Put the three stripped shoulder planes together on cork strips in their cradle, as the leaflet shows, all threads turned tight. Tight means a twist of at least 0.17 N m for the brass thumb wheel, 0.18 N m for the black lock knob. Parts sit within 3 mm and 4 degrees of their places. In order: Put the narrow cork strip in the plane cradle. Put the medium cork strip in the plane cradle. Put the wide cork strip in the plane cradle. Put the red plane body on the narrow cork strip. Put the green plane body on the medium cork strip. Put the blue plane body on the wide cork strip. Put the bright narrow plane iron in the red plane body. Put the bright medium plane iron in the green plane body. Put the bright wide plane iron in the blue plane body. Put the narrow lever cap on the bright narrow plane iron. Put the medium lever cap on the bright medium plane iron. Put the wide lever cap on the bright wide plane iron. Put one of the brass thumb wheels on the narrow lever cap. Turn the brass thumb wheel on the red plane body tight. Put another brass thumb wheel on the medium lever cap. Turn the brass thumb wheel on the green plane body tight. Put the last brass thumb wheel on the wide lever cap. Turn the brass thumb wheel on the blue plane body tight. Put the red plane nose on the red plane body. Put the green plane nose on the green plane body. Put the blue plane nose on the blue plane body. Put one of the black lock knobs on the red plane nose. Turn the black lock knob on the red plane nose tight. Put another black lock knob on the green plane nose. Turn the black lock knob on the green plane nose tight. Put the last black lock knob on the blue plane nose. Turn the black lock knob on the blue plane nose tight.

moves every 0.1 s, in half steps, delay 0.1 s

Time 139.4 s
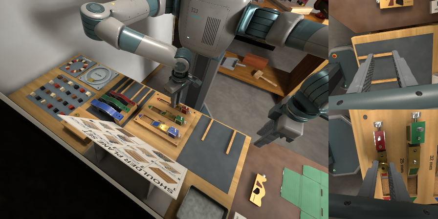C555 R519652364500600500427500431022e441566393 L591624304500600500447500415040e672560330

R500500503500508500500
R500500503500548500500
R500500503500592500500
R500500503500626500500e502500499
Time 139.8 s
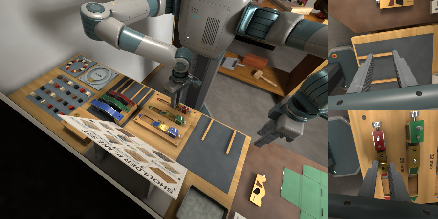C555 R519652364500600500423500437021e441566393 L591624304500600500447500415040e672560330

R500500503502638499500
R500500503502642499500
R500500503500642500500
R501500504500642500500
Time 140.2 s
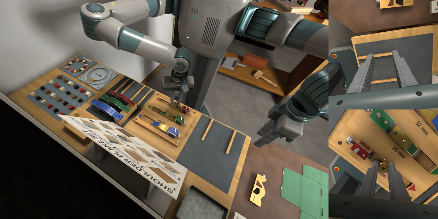C555 R519652364500600500400500509021e441566393 L590624304500600500447500415040e672560330

R501500504500642500500
R503500503502642499500e502506499
R503500503502642499500
R503500503500642500500
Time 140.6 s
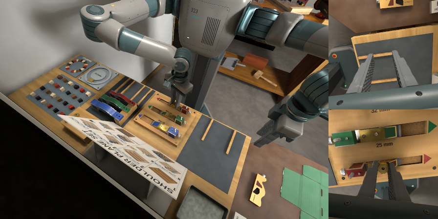C555 R519652364500600500441500581021e441567393 L590624304500600500447500415040e672560330

R504500502500642500500
R504500502499642498500
R503500500499642498500e500506500
R503500500499642498500
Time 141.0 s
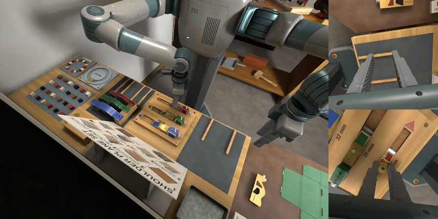C555 R519652365499600500521500598021e441568393 L590624304500600500447500415040e672560330

R504498499499642498500
R504500499499642498500
R504500499499642498500
R502500499499642498500e498506501
